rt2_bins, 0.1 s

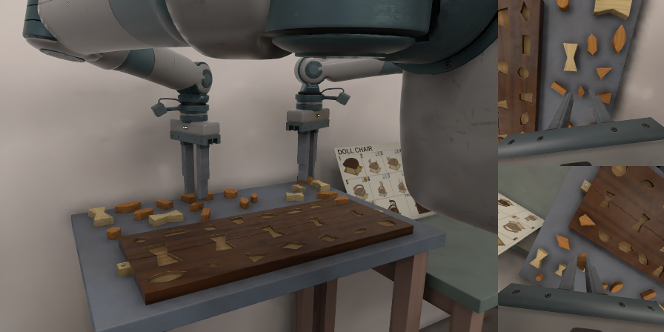R 633 -129 70, 0 0 -100, -41 91 0, 19. L 691 144 49, 0 0 -100, 95 33 0, 39. Base. Camera -144 419 318, 87 -43 -23, -44 -90 0

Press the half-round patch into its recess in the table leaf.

0 122 130 128 128 128 153 238 128 128 128 128 128 104 177 128 128 128
